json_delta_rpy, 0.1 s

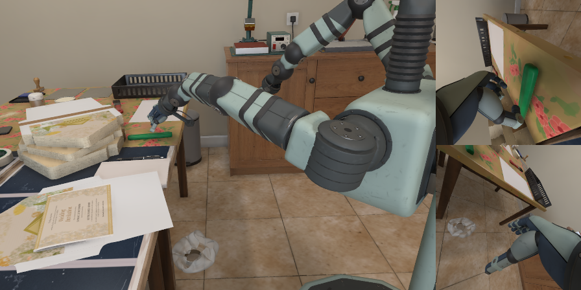R 560 -174 742, 0 0 -100, 100 0 0, 81, tips 13 -10 103, 18 89 104, 3 90 105, -11 90 102. L 779 128 731, 42 51 -75, -79 62 -2, 28, tips 13 -11 90, 13 -67 91, 5 -37 62, -8 -34 55. Camera -147 719 1143, 65 -64 -41, -71 -70 -3

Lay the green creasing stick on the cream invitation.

{"left": {"position": {"x": -1.1, "y": 2.9, "z": -7.2}}}
